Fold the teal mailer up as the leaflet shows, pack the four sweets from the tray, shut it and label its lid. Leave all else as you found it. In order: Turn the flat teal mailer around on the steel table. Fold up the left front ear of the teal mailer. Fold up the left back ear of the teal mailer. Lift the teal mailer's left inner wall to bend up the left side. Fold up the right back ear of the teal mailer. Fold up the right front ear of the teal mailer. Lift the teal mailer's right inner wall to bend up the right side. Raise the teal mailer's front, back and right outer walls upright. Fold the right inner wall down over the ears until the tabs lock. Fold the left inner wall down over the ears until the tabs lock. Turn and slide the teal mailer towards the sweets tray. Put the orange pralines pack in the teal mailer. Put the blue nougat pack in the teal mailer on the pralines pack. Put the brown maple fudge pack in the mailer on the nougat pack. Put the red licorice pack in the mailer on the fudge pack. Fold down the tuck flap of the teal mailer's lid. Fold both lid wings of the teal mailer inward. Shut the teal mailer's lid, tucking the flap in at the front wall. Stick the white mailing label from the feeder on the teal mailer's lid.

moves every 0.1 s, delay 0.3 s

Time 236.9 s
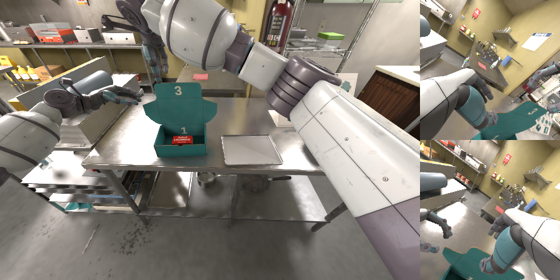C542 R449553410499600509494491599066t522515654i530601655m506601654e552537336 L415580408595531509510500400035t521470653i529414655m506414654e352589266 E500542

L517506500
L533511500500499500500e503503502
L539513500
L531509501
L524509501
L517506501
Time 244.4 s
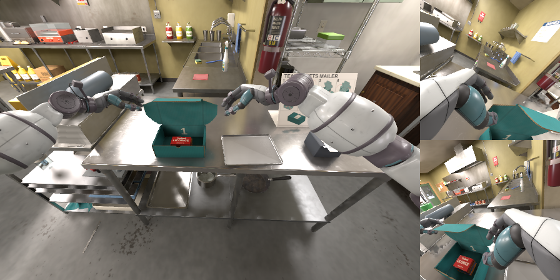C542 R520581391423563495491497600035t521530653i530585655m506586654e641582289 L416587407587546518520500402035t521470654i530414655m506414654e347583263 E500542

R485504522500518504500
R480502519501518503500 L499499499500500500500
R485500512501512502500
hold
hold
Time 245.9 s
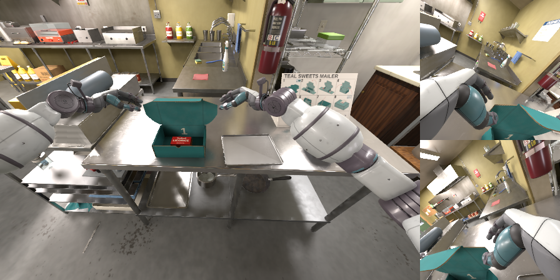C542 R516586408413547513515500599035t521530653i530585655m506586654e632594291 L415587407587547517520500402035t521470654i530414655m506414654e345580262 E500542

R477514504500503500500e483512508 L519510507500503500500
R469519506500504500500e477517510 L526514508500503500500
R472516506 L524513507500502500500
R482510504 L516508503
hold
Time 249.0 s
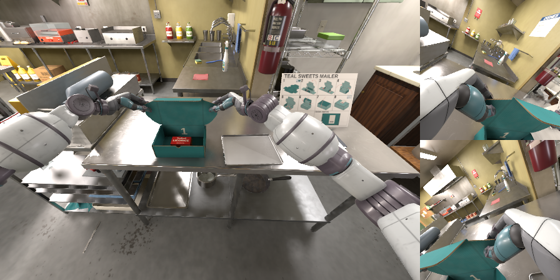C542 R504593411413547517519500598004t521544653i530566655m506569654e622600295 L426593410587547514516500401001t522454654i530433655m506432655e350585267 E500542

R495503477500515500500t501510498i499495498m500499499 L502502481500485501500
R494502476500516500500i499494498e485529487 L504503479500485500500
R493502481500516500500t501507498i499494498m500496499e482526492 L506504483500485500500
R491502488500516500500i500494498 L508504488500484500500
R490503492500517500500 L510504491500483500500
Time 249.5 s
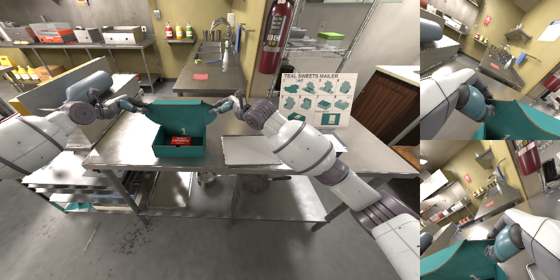C542 R503594405417547529533500595000t521546653i530564655m506569654e620607292 L426593405584548527531500405000t522453653i530435654m506431655e345581262 E500542

R488502493500517500500 L511503493500483499500
R487503493500517500500 L512504494500483499500
R485503494500517501500e462519505 L513504495500483499500
R484504495501517501500e461517505 L514505495501483499500
R484504496501517501500e459516505 L514506496501483499500
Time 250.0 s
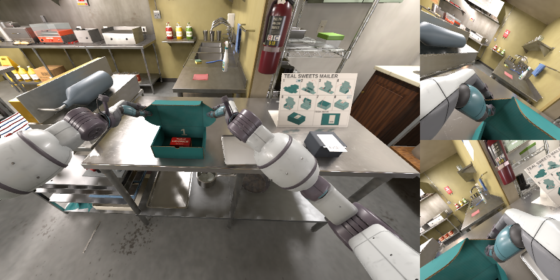C542 R502594400429547552559499581000t521547653i530565655m506568654e609620289 L428593400572547550557500418000t522452653i531434655m506432654e345587254 E500542

R483505496501517501500e457515505 L515506496501484498500
R481505498501517501500e455512507 L518506498501484498500
R479505500501516501500m501500500e453509508 L520507499501483499500
R478506500501516501500e453507508 L521508500501483499500
R479513495503513502500e463509500 L520514495503486498500e532530510
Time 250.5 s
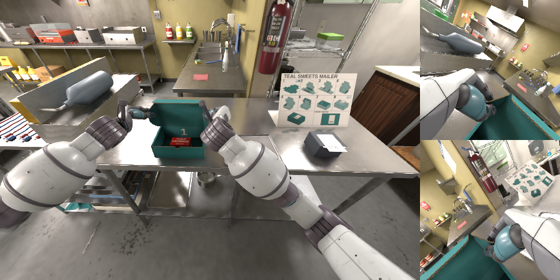C542 R497594398447544572580500560000t522546653i530567655m506565654e590629291 L433593398556544571579500438000t523453653i531432655m506433654e355604257 E500542

R484526483507507503500e487518482 L513528484507493496500
R492539476510501504500e509524466 L506541477510499495500
R498546478512498505500e521525460 L499546478511501494500
R501537486511498505500e520517467 L497537486510502494500
R501524494 L499524494505502497500
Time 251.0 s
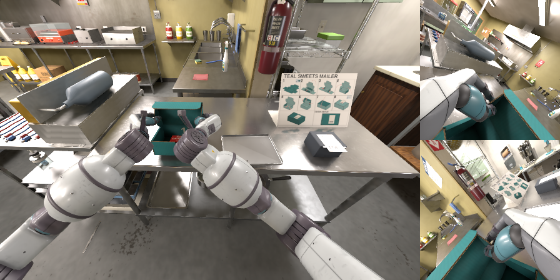C542 R491600393463535586592500539004t522546653i531572657m507569655e572634290 L438599393539535585591500458003t523453653i531427657m506431655e370620260 E500542

R499510500501498501500 L501509500
Rt503508498i499490496m499496498
L502504502499501499500
Lt503492497
hold
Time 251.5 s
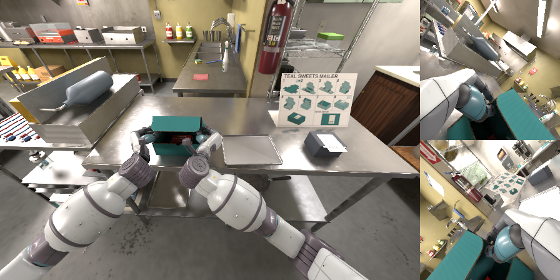C542 R492610387461522590592499540003t521546653i530570656m507569655e579642277 L437610387541522589591501458002t521453653i531429656m506431655e370627244 E500542

hold
Rt503511497i499487496 Lt502496499i499506498m500502499
Rt503513496i499486496m501495498 L501503501t500499500i500501500m500500501
Ri499485495 Lt500501500i500499500m500499500
Rt503513496m501494497 Li500499500m500499500
Lt500501500i500499500m500499500
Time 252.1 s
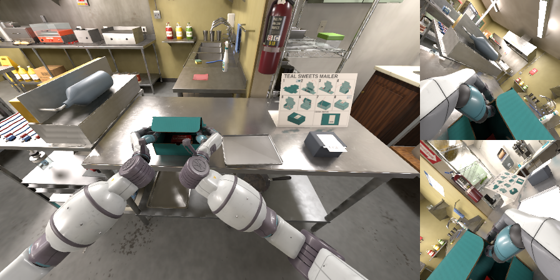C542 R492610387461522589592499540002t521547653i530570656m505568655e579642277 L438610388541522589591500458003t521453653i531429656m506431655e371628244 E500542

Lt500501500m500499500
Lt500505500i500496499m500495499
Lt500508500i499488499m500491499
Lt500511500i499488497m500487499
Lt500512500i498489497m500484499
Lt500512500i499493499m500489500
Lt500512501i500493501m500492501
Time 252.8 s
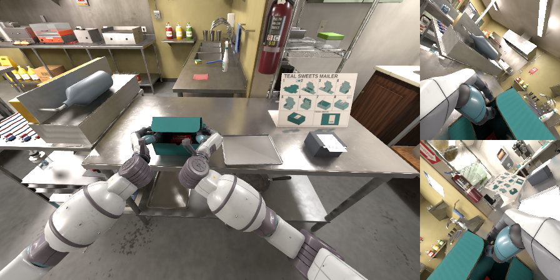C542 R492610387461522590592499540001t522547653i530569656m506568655e579642277 L438611387542522588590500457015t521459653i531422656m506425654e370627243 E500542

Lt500511500i500493501m500493501
Lt501511500i500491500m500491500
Lt501511500i500490500m500490500
Lt500511500i500490500m500490500
Lt500506500
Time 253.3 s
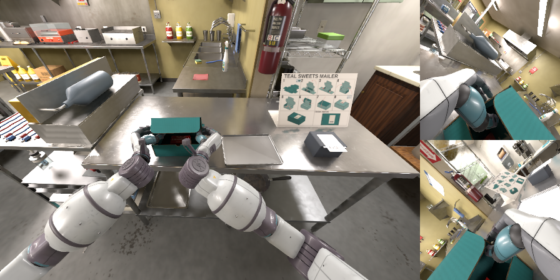C542 R492610387461522589592500540000t522547653i530568656m506567654e579642277 L438611387542523588590500457049t521477653i530407655m506408654e370627243 E500542

Li500497500
hold
hold
L500500500
hold
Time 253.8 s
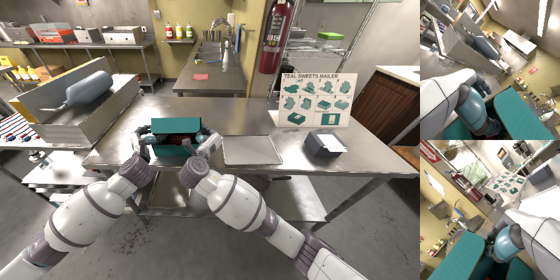C542 R492610387461522589592500540000t522547653i530568656m506567654e579642277 L438611387542523588590500457074t521489653i530395654m505395654e370627243 E500542

L500500490
L499499469
L492495460499503501500e474483470
L480489472495508504500e453457478
L468484489492512506500e444438485
L463483498490515507500e449434484
L464481501490516507500e456436484
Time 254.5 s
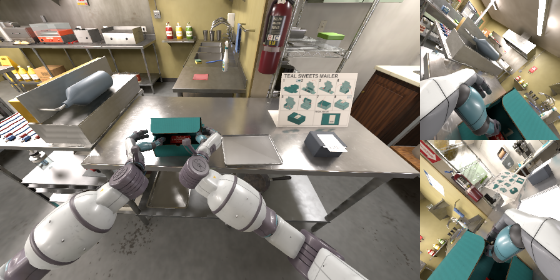C542 R492610387461522589591500540000t522547653i530568656m506567654e579642277 L436609376544524587589500455074t521489653i530395654m506395654e365625236 E500542

Rt503514496i499488496m500496499 L468479501490516507500e463437488
L476479503490515508500e469438497
L487479504492513511500
L497481506493512513500
L504481507493511515500
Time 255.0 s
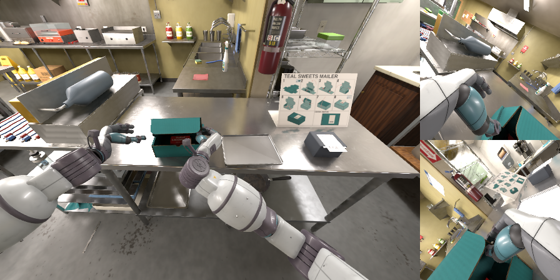C542 R492611387460522589591500541000t522547653i530568656m506567654e579642277 L420601374560544567574501433074t521489653i530395654m506395654e342595228 E500542

L508480507493510515500
L511480507493510515500
L512481507494511515500
L513481508494511515500
L514482508494511515500
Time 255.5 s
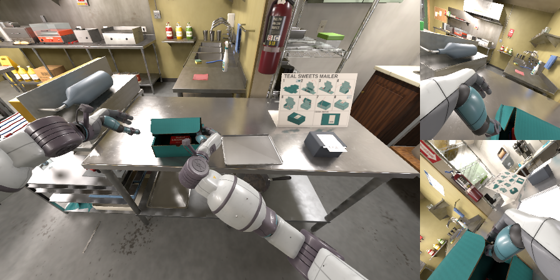C542 R492610387461522589591500540000t522547653i530568656m506567655e579642277 L420592376558566548558507419074t521489653i530395654m506395654e335574236 E500542

L515483507493511515500
L516485507493511515500
L519486507494511515500
L524489507494510515500
L532491508494510515500
